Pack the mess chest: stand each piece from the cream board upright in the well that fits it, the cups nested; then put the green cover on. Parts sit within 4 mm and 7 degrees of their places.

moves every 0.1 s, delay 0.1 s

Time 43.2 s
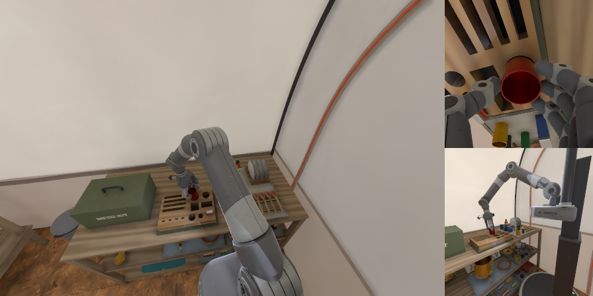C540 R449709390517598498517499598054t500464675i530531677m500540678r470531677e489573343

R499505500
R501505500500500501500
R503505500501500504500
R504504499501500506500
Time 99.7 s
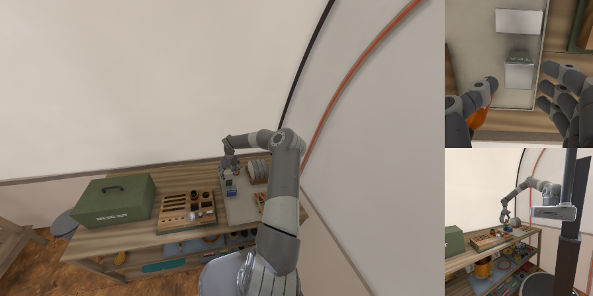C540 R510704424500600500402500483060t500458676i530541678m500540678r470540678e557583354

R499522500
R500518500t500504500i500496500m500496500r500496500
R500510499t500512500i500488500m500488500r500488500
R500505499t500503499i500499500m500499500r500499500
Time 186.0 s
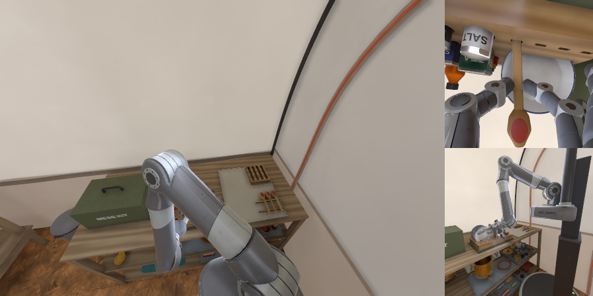C540 R437708352485550585403509477009t500482675i530600674m500514677r470600675e460580322

R503505500500500503500e496504498
R503505500500500503500e496504498
R503505500500500504500e496504499
R503505500500500503500e496505499
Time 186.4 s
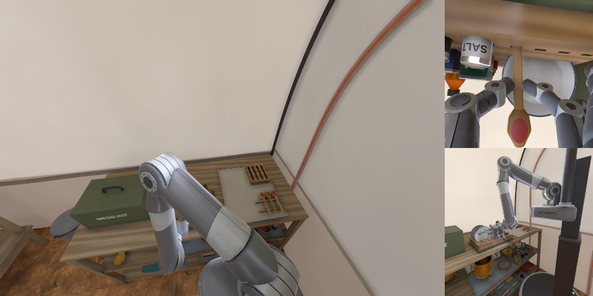C540 R438710352482549585403503477009t500482675i530600674m500514677r470600675e458581321

R502505500500500503500e496504498
R502505500e496505497
R502506500500500502500e495505497
R502505501500500502500e495505497
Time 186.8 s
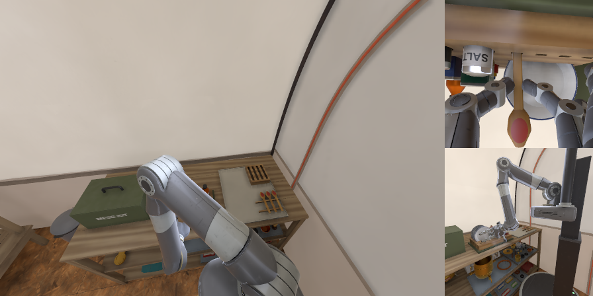C540 R439712352480548585403500478009t500482675i530600674m500514677r470600675e456584320

R502505501500500502500e495505497
R502505501500500503500e496505498
R502505500e496506497
R501504500500500501500e497503498
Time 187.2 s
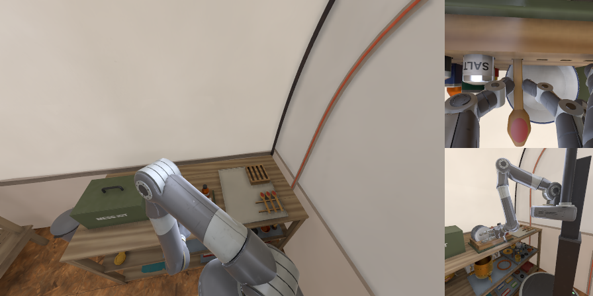C540 R440715352478548585403496478009t500482675i530600674m500514677r470600675e454586318

hold
hold
Rt500508497i500499500m500488496e498499497
R500499500500500501500t500503499m500495499e496498493
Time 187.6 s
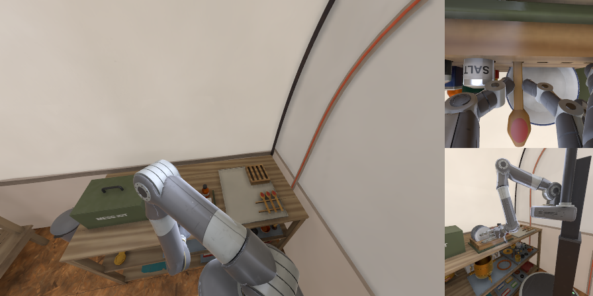C540 R440716352478547585403495478009t500482675i530600674m500514677r470600675e453587318

Rt500499500i500501500m500501500e496498491
Rt500498500i500501500m500502499e496498491
R500500500t500497500m500503499
R500497498t500497500e496495489
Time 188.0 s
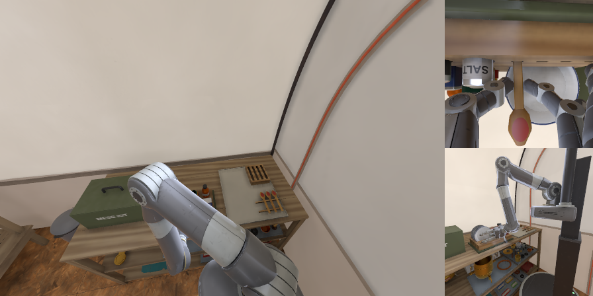C540 R440716352478547585403494477013t500480675i530601674m500516678r470600675e452586314

R504483486t500497500e497481478
R509469474t500498500i500507496m500503500r500507496e504469476
R509469471499500500500i500513492r500514491e508470482
R506477475498501499500t500501501i500517488m500502501r500514491
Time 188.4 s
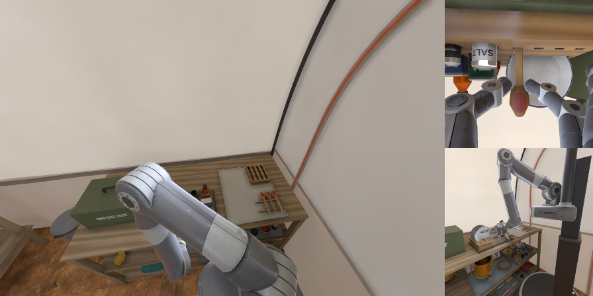C540 R442707345477548585403494477018t500477675i530604673m500519677r470603673e452579307

R497475483494501499500i500515489r500513491
R489468489490501499500i500511492r500512491
R485462496487502498500t500500499i500507494r500509492
R481461502485502498500t500499500i500504496
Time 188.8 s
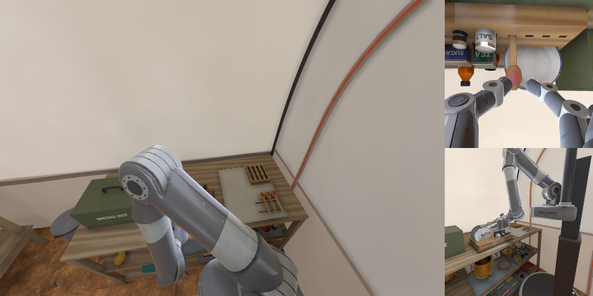C540 R440695338479557579402494479019t500478676i530622660m500520678r470620661e462563305

R479462507484501498500r500505496
R488466511482501498500i500505496
R501472514481501498500i500503497r500505496
R520483518481501499500i500504496r500504496
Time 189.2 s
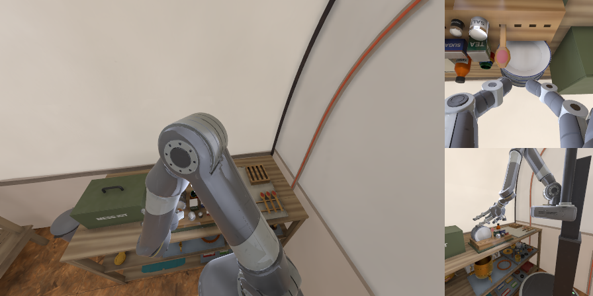C540 R435680340483575564402493483020t500478676i530623659m500520678r470622659e488542304

R534493521482502499500i500502498r500502498
R544501521484502499500i500501499
R548507520486501499500
R549511519488501499500
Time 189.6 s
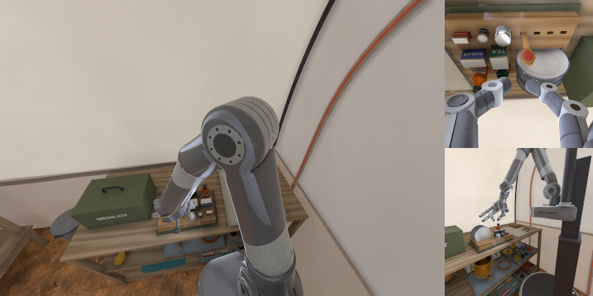C540 R450678348486589544401491487020t500477676i530625657m500520678r470625657e508533301

R549512518489501499500
R549514516490501499500
R549515515491501499500
R549516514492501498500e522506518
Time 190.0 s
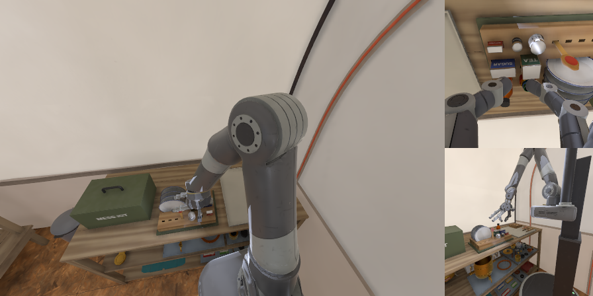C540 R471684355488595529401491489020t500477676i530624657m500520678r470625657e518533305

R549516514492500498500e522507518
R548516514493500499500e526509521
R549517515493501499500e530511522
R549517514492501499500e534514522
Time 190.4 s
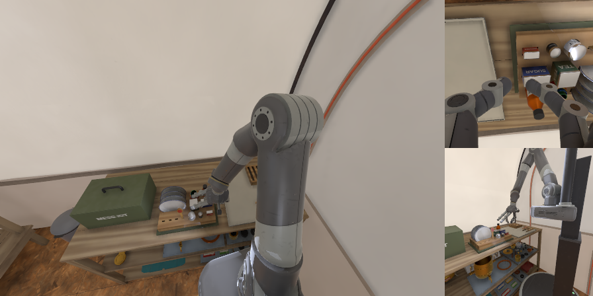C540 R493691362490598518401491491020t500477676i530624657m500520678r470625657e529536313

R548517514492500499500e539516521
R548516514492500498500e542519520
R548516514492500498500
R548517515492501499500
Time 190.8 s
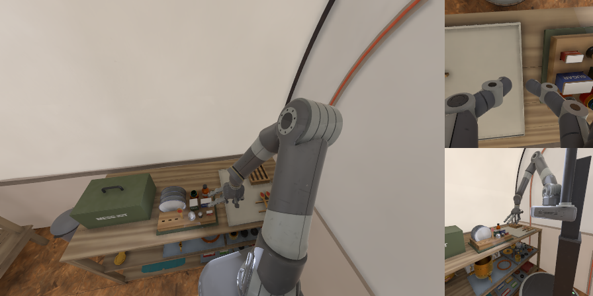C540 R514699368491599506401492493020t500477676i530624657m500520678r470625657e546543323

R548517514492501499500
R548517514492501498500
R548517515491501498500
R548517516490501498500
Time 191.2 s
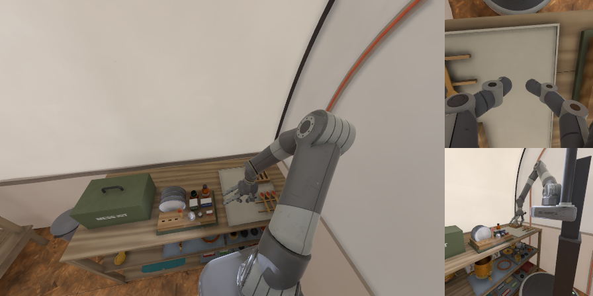C540 R535706374493599493400492495020t500477676i530624657m500520678r470625657e563553329

R548518516490500498500
R547518517489501498500
R546518518487501498500
R544519518485501497500
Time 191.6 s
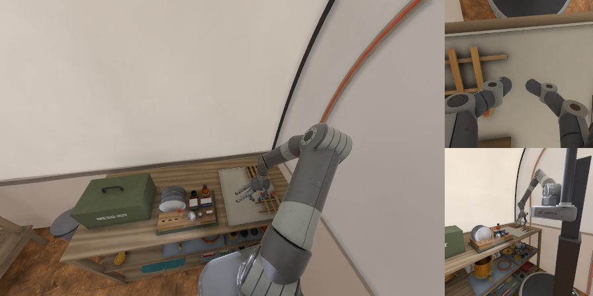C540 R556714381494597476400494498020t500477676i530624657m500520678r470625657e574567337

R539519517485501497500
R527516513488501498500
R516512507491501498500
R508506503
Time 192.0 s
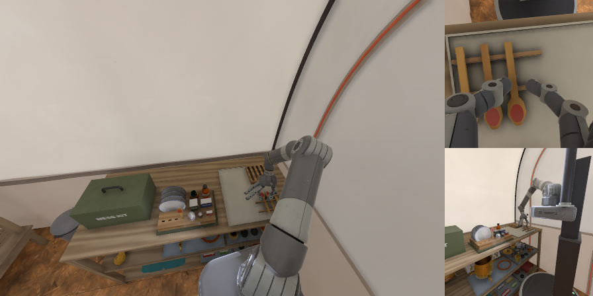C540 R571721387496590457400495500020t500477676i530624657m500520678r470625657e576586347

R503503501
hold
hold
hold
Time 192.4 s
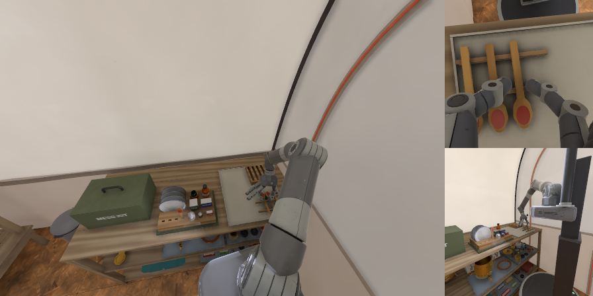C540 R573723387497589455400497500020t500477676i530624657m500520678r470625657e575590350

R498507498499499500500
R498515496
R499518496
R500515497t500505500m500495500
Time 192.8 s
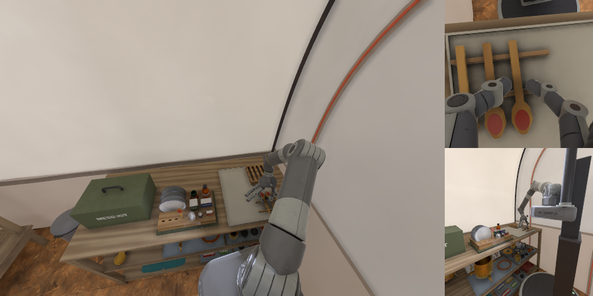C540 R572727386497589454400497500020t500477676i530624657m500520678r470625657e575592351

R500510498
R499505498t500506500m500494500
Rt500503499i500499501m500496499r500499501
R500500500t500506497i500495504m500490496r500495505
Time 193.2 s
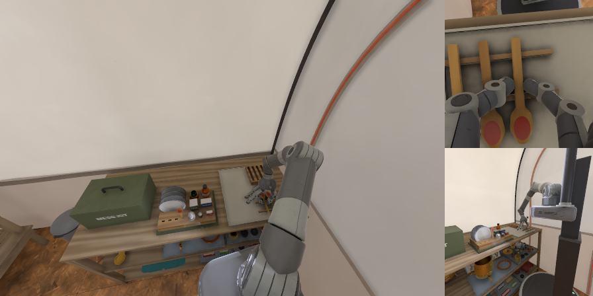C540 R572731385497589454400497500012t500482676i530624657m500516679r470625657e575595352

Rt500509496i500493506m500485493r500493506
Ri500492506m500487494r500493506
Rt500509497i500492506m500486495r500492506
Rt500510496i500492506m500485494r500492506
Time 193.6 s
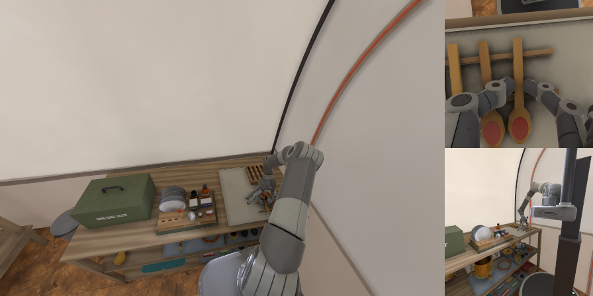C540 R572731386497589454400497500009t500483675i530617663m500515677r470618663e575595352

R499498499i500492505r500492506
R494488498503500500500i500492505r500492505
R486478496506499500500i500492505r500492505e503470486
R474470491511499501500t500509497i500492505
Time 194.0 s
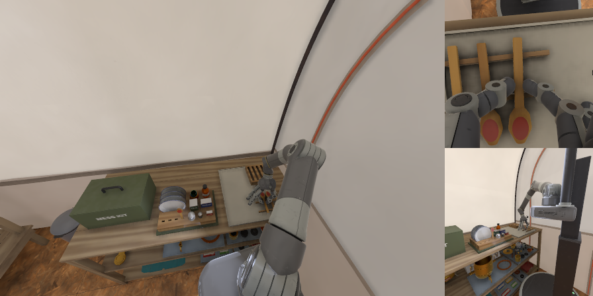C540 R571729385497590456400497500009t500483675i530608669m500515678r470609669e575592350

R463469487515499502500i500492505r500494503
R457470485515499502500i500492504
R454473485514499501500r500496502
R453477486513499501500m500486494r500495502
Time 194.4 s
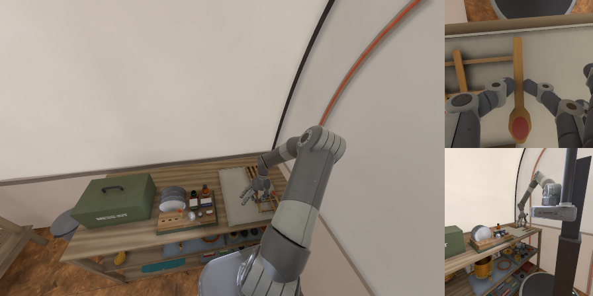C540 R554714380497597477400496497009t500483675i530598675m500515678r470601674e574571340

R452479486511499502500
R452480485509499502500
R452481485509499501500t500508497i500499501r500497501
R451482486509499501500
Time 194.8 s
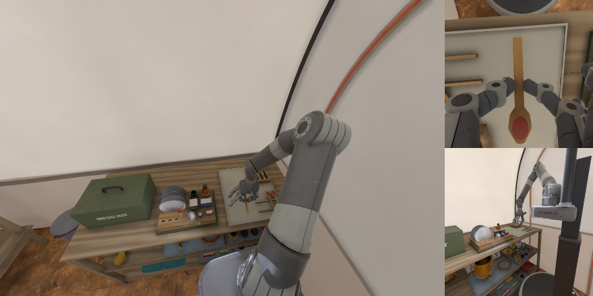C540 R533705374496600494400495494009t500483675i530596676m500515678r470596675e563555331

R451482486509499502500
R452483486508499502500
R452484485508499501500
R450484486508499501500
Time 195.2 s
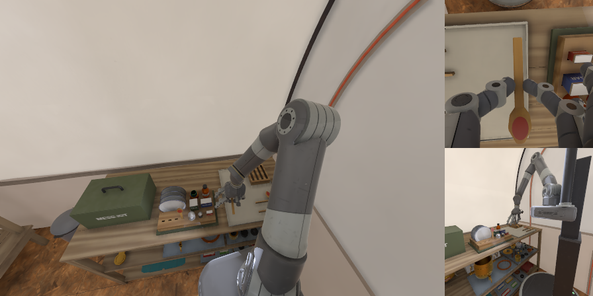C540 R511698368494600507400494493009t500483676i530595677m500515678r470594676e547544324

R451483486507499501500e464484480
R455485487507499501500e472488482
R458487488507499501500e473490482
R459487488506499501500e470491480
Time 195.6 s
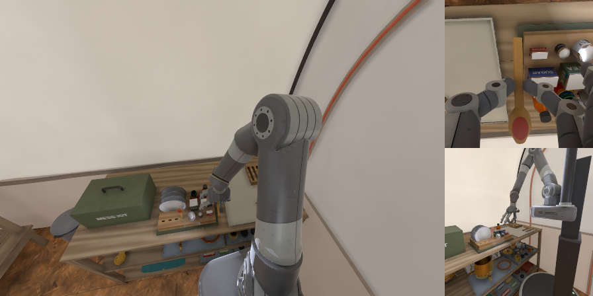C540 R491691362493598519401495490009t500483676i530595677m500515678r470594676e530537315

R458487488506500501500e470492479
R459487488506500501500
R460488488506499501500
R459488489507499501500
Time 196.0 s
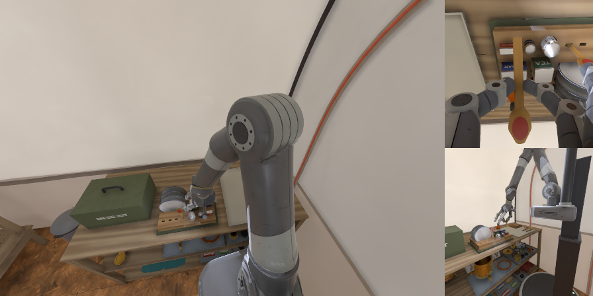C540 R473685356492596528401495489009t500483676i530595677m500515678r470594676e517533306

R455488488508499501500
R451488487509499501500
R450489486510499501500
R450490486511499501500
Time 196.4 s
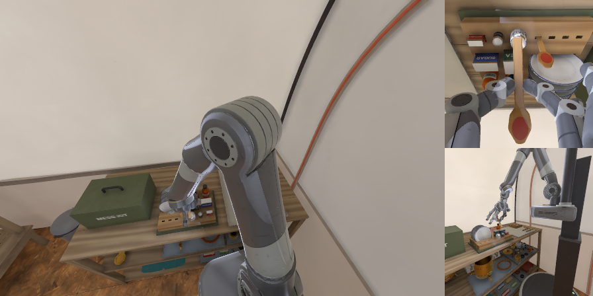C540 R452680351490591539401495487009t500483676i530595677m500515678r470594676e507533299

R449493487513499501500
R449497488515499502500
R455505490516499502500
R464514493518498502500
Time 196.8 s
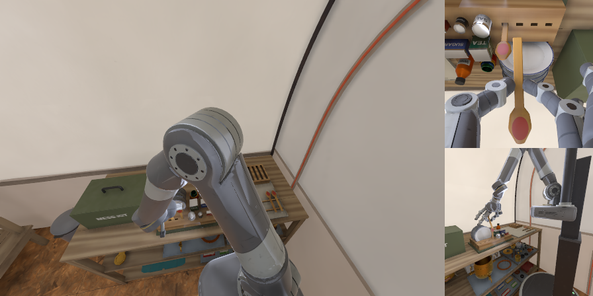C540 R430677346488581557401496485009t500483675i530595677m500515678r470594676e494537297

R481526499519498501500e447534504
R497537504519498501500
R507542508518498502500
R512543508518498502500
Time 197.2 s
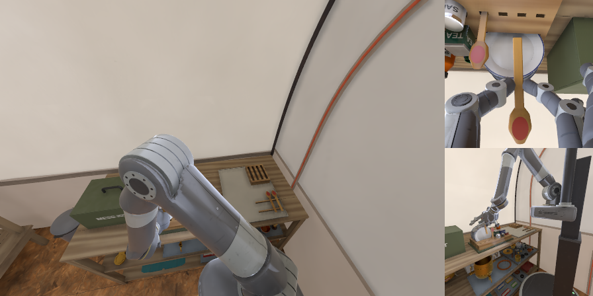C540 R423690346485563576402498482009t500483676i530595677m500515678r470594676e471551298

R512539507515498501500e449552483
R510531506511498501500e462542480
R507518504506499500500e479527489
R506508503
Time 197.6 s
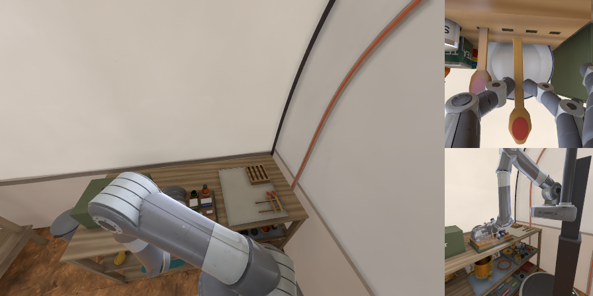C540 R427704349481547586402499479009t500483676i530595677m500515678r470594676e451572293

R503502502501500500500
R502501501
hold
R501500501500501499500
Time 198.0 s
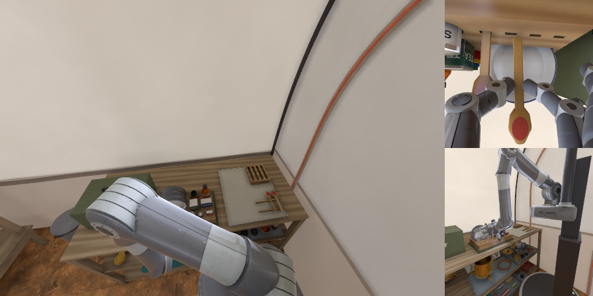C540 R427705349481545587402499479009t500483676i530595677m500515678r470594676e448575292

hold
hold
hold
R501501500501499497500
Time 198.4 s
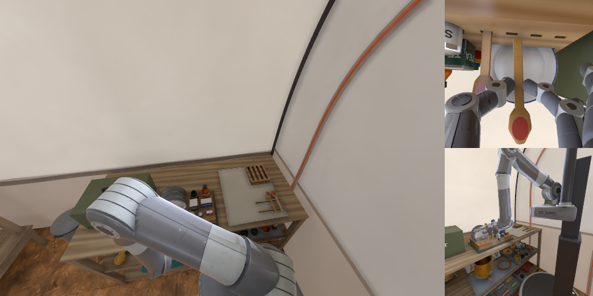C540 R428705350482546587402500480009t500483676i530595677m500515678r470594676e448575292

R501503500502498492500
R501505500502499492500
R501505500
R501505501500500501500
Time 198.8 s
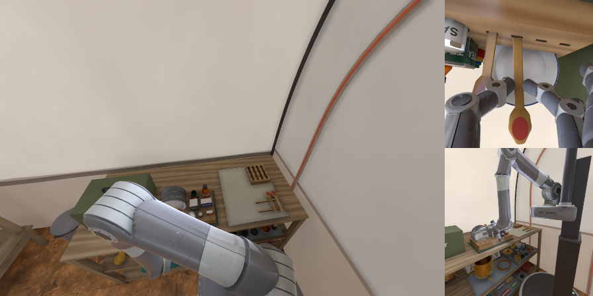C540 R428707350485545588403510478009t500483676i530595677m500515678r470594676e447577290

R502505501500500503500
R503505500500500503500
R503505500500499503500
R503505500500500504500
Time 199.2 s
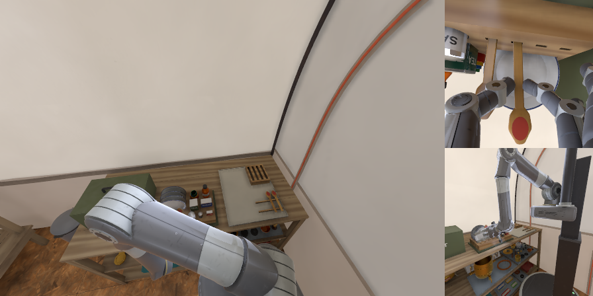C540 R429709350483544588403506478009t500483676i530595677m500515678r470594676e446579291

R503505500500500504500
R502505500500500503500
R502505501499500502500
R502505501500500502500
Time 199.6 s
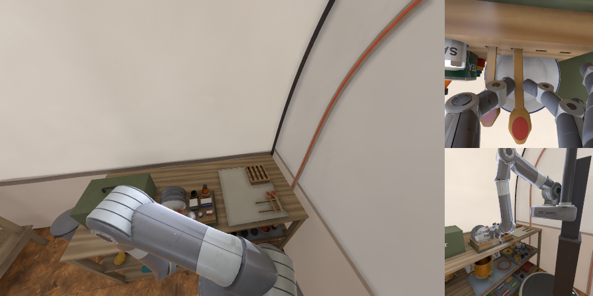C540 R430711350481544588402501478009t500483676i530595677m500515678r470594676e445582291

R502506500
R501506500500499501500
R500505500
R501505501500500502500
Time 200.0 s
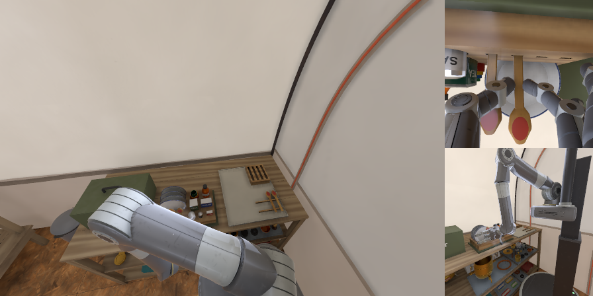C540 R430714350479543588403499477009t500483676i530595677m500515678r470594676e444585292

R501505500
R501506500500500501500
R501504500
hold
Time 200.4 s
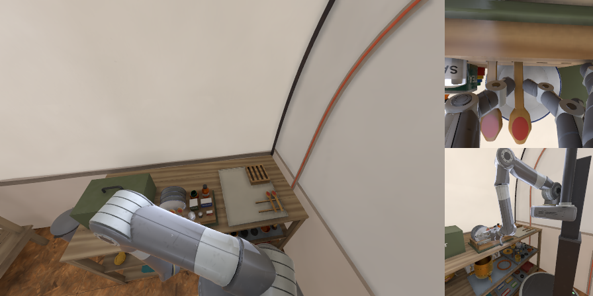C540 R431716350478543588403497478009t500483676i530595677m500515678r470594676e442587292

hold
R500500500500501500500t500505498m500492497
Rt500501500m500499500
R499500500500501500500t500499500m500501500
Rt500497500m500502500
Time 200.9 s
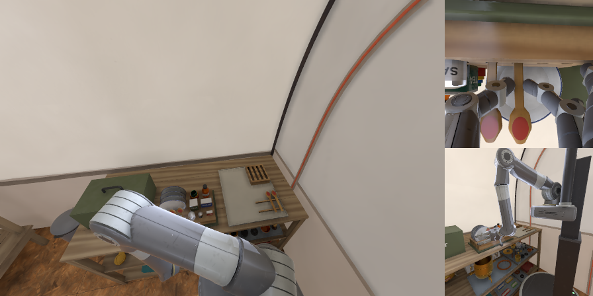C540 R431716350479543588402497478009t500483676i530595677m500515678r470594676e442588292

R499500500t500496500m500503500
R500497498
R505482486m500502500
R510468475499500500500t500498500i500508496m500502500r500509496
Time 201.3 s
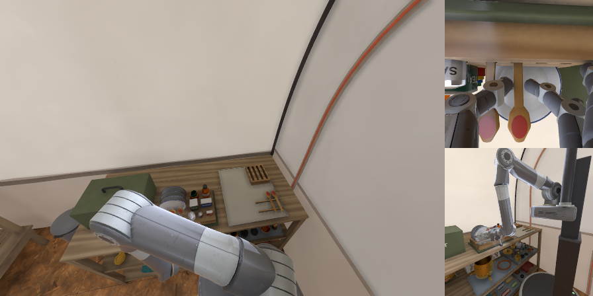C540 R430716350480543588402497479017t500479676i530595677m500519678r470594676e442587292

R510469471496500500500i500517491r500519490
R508476475493500499500t500499500i500517490m500501500r500520489
R505475484489500498500i500513491r500516489e534455517
R503469491486500497500i500506495r500512491e550446528
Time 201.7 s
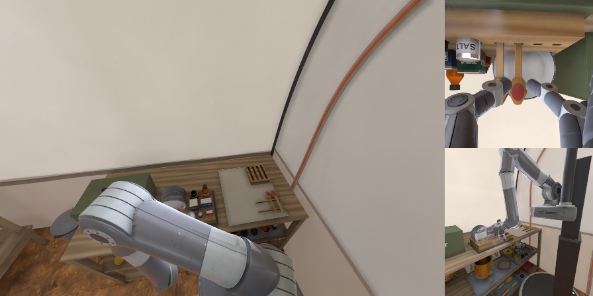C540 R434704339479548585402496479020t500477676i530611669m500520678r470611668e449572288

R502466498484501496500i500507495r500509493
R501466501483501496500i500515487r500506495
R503467504482500497500i500514489
R510470508482500497500
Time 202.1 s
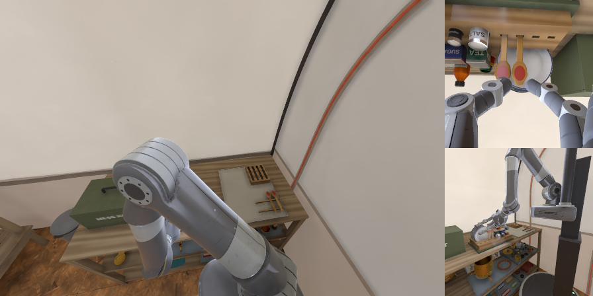C540 R435690336483567572402496480020t500477676i530616665m500520678r470623659e473549297

R520477513481500497500i500505496
R531487519481500497500
R540497523482500497500
R546505524484500498500
